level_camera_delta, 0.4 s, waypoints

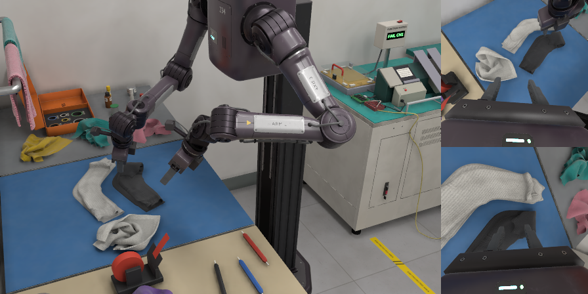R -342 882 1415, -18 91 39, 7 -38 92, 43. L -151 779 1186, -54 81 20, 35 0 94, 59. Base. Camera 1744, 0 50 86, 100 1 0

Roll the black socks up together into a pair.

R502489512469498502511 L500500499
